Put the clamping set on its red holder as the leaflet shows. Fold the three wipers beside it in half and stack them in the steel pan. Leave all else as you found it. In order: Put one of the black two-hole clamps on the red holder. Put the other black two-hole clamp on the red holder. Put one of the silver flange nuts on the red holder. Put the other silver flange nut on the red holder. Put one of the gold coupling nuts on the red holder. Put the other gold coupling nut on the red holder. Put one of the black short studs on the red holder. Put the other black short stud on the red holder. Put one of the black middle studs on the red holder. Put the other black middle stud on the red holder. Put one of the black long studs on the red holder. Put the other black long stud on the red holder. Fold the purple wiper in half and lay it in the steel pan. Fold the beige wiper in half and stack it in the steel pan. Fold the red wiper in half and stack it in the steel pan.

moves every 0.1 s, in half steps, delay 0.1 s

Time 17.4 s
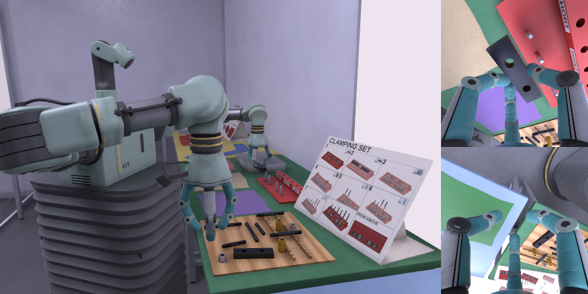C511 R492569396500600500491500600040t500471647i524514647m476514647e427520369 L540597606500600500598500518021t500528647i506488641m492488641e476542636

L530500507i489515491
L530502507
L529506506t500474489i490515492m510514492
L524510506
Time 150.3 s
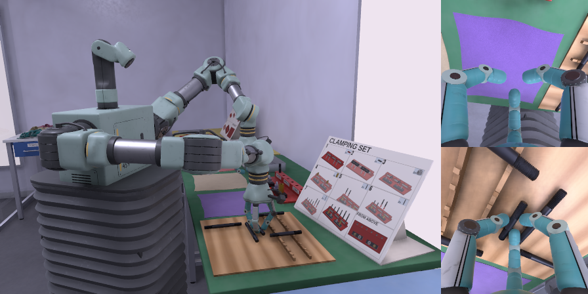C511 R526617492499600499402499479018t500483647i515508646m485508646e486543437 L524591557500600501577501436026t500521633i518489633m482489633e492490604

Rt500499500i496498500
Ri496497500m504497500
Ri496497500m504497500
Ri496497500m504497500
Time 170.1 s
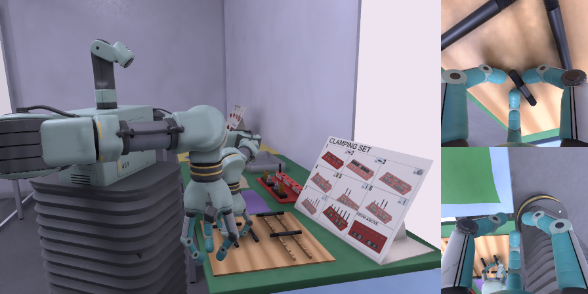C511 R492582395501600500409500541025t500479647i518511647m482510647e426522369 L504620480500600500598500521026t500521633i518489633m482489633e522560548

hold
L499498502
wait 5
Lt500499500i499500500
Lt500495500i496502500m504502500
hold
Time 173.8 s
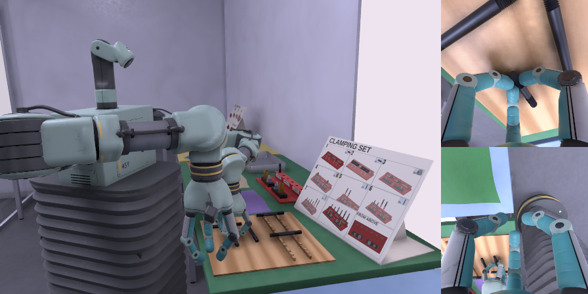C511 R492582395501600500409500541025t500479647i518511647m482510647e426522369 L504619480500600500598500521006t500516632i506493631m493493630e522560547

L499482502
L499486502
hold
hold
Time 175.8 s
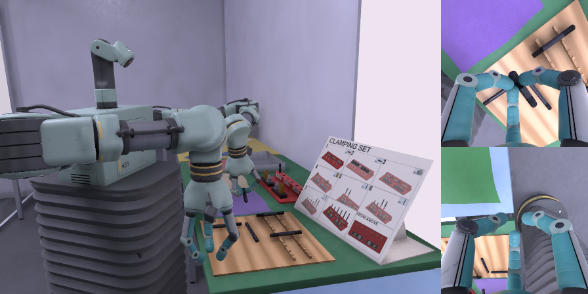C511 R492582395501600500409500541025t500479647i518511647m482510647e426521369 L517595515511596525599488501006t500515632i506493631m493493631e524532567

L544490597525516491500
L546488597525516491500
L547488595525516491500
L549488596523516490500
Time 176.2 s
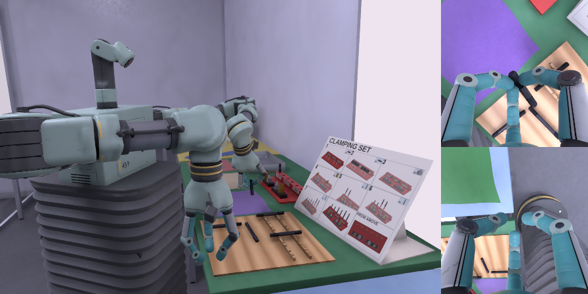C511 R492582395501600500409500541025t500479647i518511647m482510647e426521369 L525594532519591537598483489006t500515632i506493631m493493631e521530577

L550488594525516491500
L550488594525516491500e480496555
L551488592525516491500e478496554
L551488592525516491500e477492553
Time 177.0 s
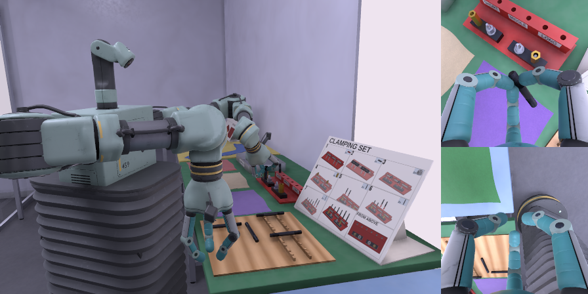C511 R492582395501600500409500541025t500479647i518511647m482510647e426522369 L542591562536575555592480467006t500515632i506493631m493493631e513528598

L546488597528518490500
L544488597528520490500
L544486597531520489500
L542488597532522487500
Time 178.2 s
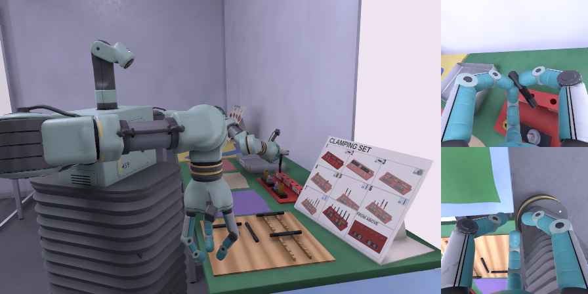C511 R492582396501600500409500541025t500479647i518511647m482510647e426522369 L568584611571529565569495427006t500515632i506493631m493493631e489543627

L526534536517514493500
L512542515
L503538504
L498522499
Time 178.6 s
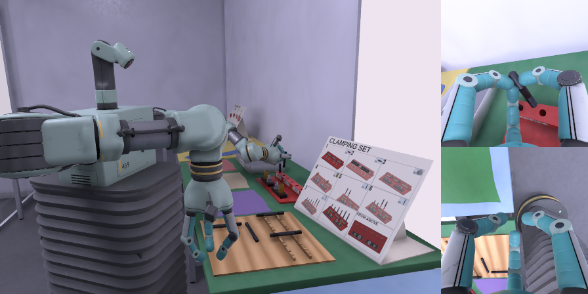C511 R492582396500600500409500541025t500479647i518511647m482510647e426522369 L573589618576520562563500422006t500515632i505493631m493493631e487545629

hold
hold
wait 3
L497496496
hold
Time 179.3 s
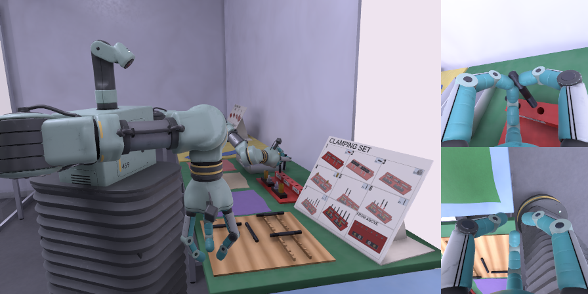C511 R492582396500600500409500541025t500479647i518511647m482510647e426522369 L573592618576520561563500422006t500515632i505493631m493493631e487546628

L497494496
hold
hold
L496498498
L497502496
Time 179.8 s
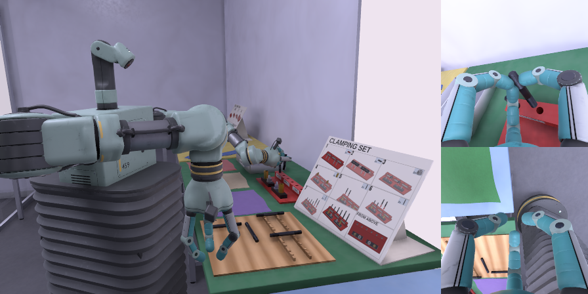C511 R492582396500600500409500541025t500479647i518511647m482510647e426522369 L573591617576520561563500422006t500515632i505493631m493493631e488546628

L497508496
L497510496501500498500
L496510498
L497510496
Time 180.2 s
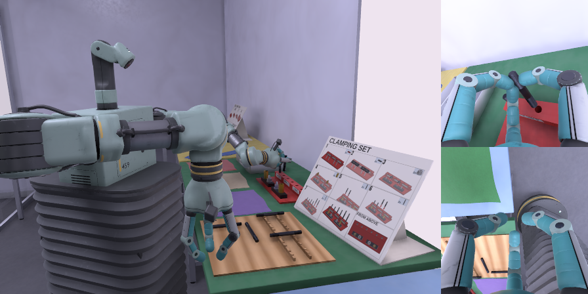C511 R492582396500600500409500541025t500479647i518511647m482510647e426522369 L573593617576520561563500422006t500515632i505493631m493493631e488546628

L496510498
L497510496
L496510498
L497506496
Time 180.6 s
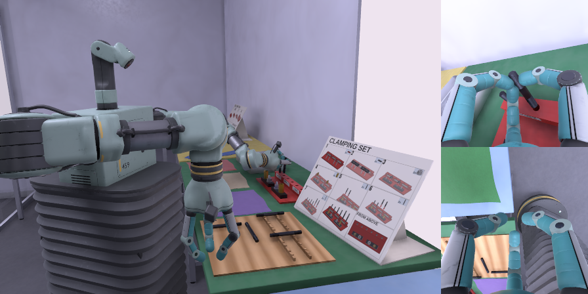C511 R492582396500600500409500541025t500479647i518511647m482510647e426522369 L573595616576519562563500422006t500515632i505493631m493493631e489547627

hold
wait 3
L497498501
L497500501
hold
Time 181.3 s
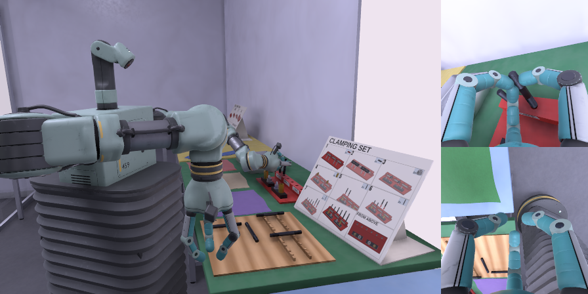C511 R492582396500600500409500541025t500479647i518511647m482510647e426522369 L573596616576519561563500422006t500515632i505493631m493493631e490548626

L496502498
L496502498
L496502498
L497502501
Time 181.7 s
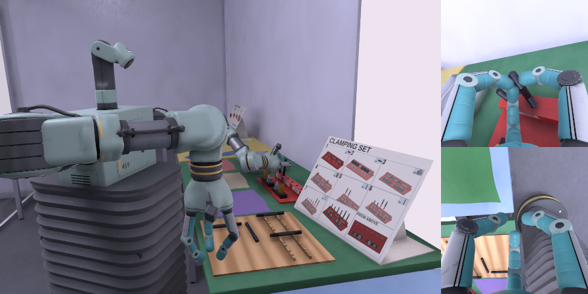C511 R492582396500600500409500541025t500479647i518511647m482510647e426522369 L573597616577519561563500422006t500515632i505493631m493493631e490548626

L497502501
L497502501
L496502498
L496502498
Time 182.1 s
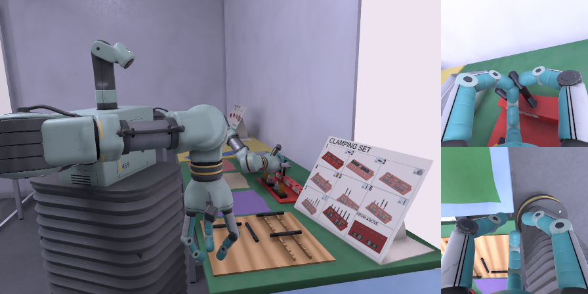C511 R492582396500600500409500541025t500479647i518511647m482510647e426522369 L573598616576519562563500422006t500515632i506493631m493493631e490548626

L498496499
hold
hold
hold
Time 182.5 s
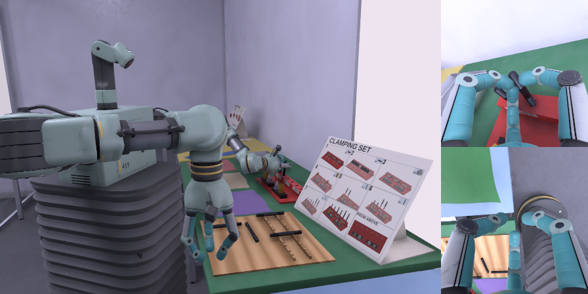C511 R492582396500600500409500541025t500479647i518511647m482510647e426522369 L573598616576519562563500422006t500515632i506493631m493493631e490548626

hold
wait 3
L498496499501502498500
hold
hold
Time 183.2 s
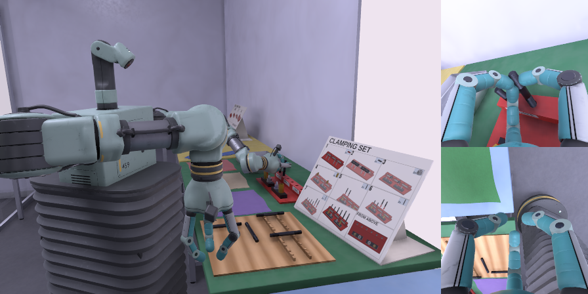C511 R492582396500600500409500541025t500479647i518511647m482510647e426522369 L573598616577519561563500422006t500515632i506493631m493493631e490548626

L498498499
hold
L498500499
L498502499
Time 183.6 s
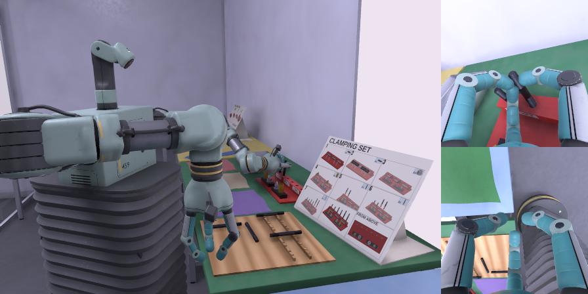C511 R492582396500600500409500541025t500479647i518511647m482510647e426522369 L573598616577518561562500422006t500515632i506493631m493493631e490548626

hold
L496502498
L496502498
hold
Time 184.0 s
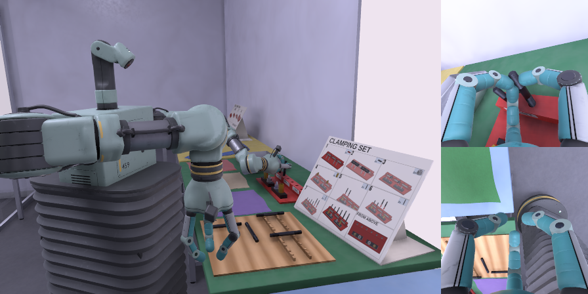C511 R492582396500600500409500541025t500479647i518511647m482510647e426522369 L573599616577518561562500422006t500515632i506493631m493493631e490549626

L498500499
L498500499
hold
L496500498
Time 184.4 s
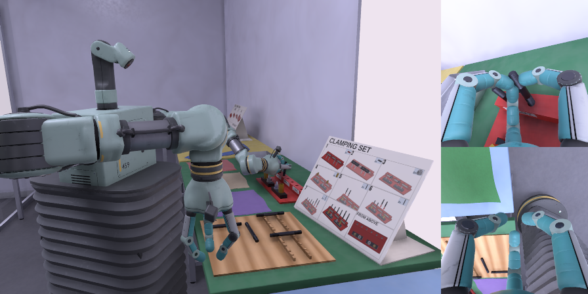C511 R492582396500600500409500541025t500479647i518511647m482510647e426522369 L573600616577518561562500422006t500515632i506493631m493493631e491549625

hold
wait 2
Lt500491495i493507492
Lt500494496i497505495m503505496
Lt500499499i504501499m496501500
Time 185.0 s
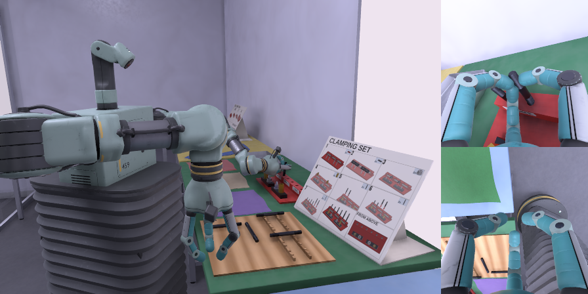C511 R492582396500600500409500541025t500479647i518511647m482510647e426522369 L573600616577518561562500422006t500515632i506493631m493493631e491549625

Lt500502501i509498502m492499502
Lt500502501i510498502m491498502
Lt500502501i509498502m491499502
Li505499501
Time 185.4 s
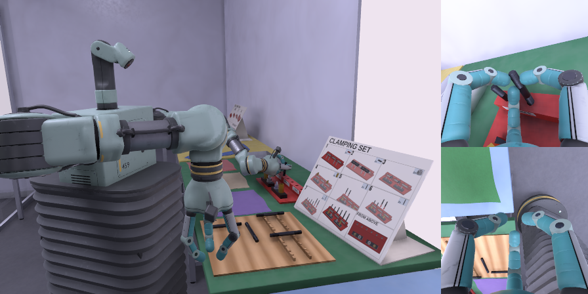C511 R492582396500600500409500541025t500479647i518511647m482510647e426522369 L573600616577518561562500422016t500517633i514492632m487491632e491549625

Li501500500m498500501
Li499500500m501500500
Lt500499500
hold
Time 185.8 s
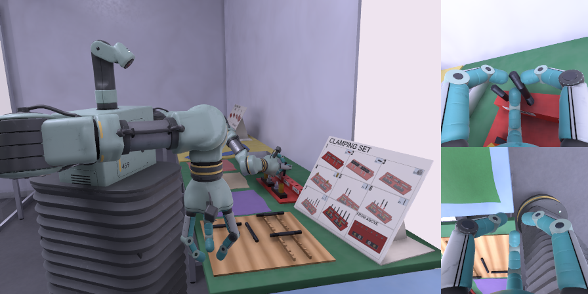C511 R492582396500600500409500541025t500479647i518511647m482510647e426522369 L573600616577519561562500422021t500518633i516491633m484491633e491549625

hold
hold
Lm501501500
hold
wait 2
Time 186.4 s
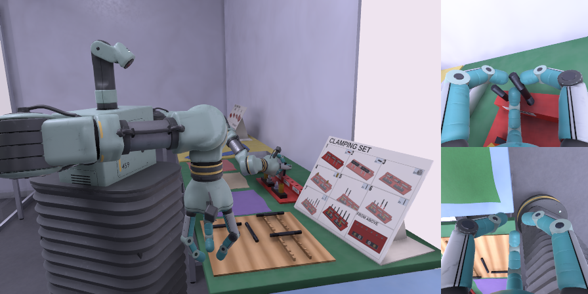C511 R492582396500600500409500541025t500479647i518511647m482510647e426522369 L573600616577518561562500422019t500517633i516491633m485491633e491549625

hold
Lt500500499m501501499
hold
hold
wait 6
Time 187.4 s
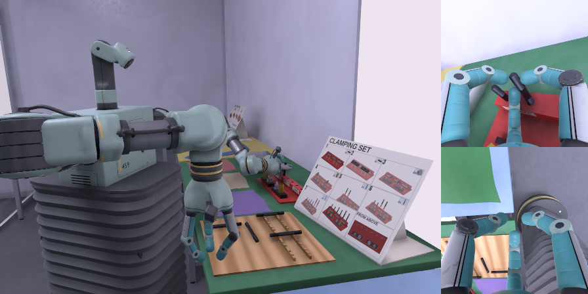C511 R492582396500600500409500541025t500479647i518511647m482510647e426522369 L573600616577518561562500422019t500518632i516491633m485491632e491549625

hold
Lt500504500i503498500m496498500
Lt500505500
Lm496498500
Lt500501500
hold
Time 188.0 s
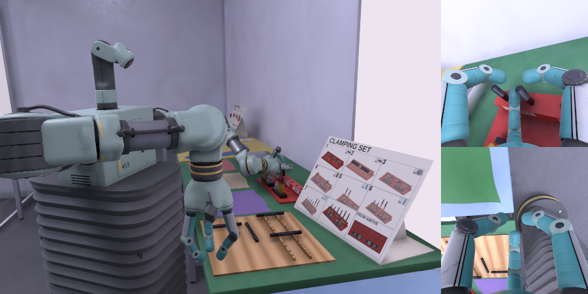C511 R492582396500600500409500541025t500479647i518511647m482510647e426522369 L573600616577518561562500422026t500522632i518489633m482490632e491549625

hold
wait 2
L498480499m501500500
L498462499
L497436492498500504500
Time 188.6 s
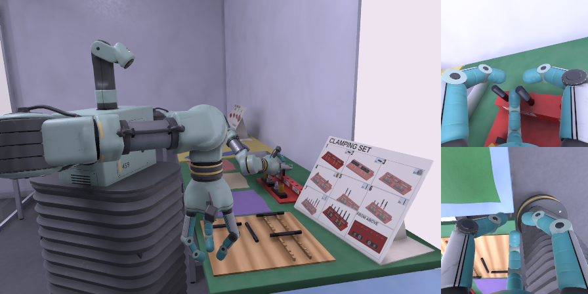C511 R492582396500600500409500541025t500479647i518511647m482510647e426522369 L573599616577518561562500422027t500522632i518489633m481489632e491549625

L497426480496502507500
L498440456492506516500
L500466435489510526500
L502490420486512531500
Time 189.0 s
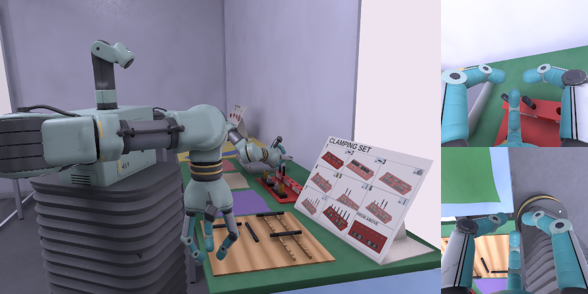C511 R492582396501600500409500541025t500479647i518511647m482510647e426522369 L573589611577525559561501420026t500522632i518489633m482489632e488546628

L501500412486512536500
L496504412486512536500
L493502410484512535500e541480465
L487502409484512535500e542478463
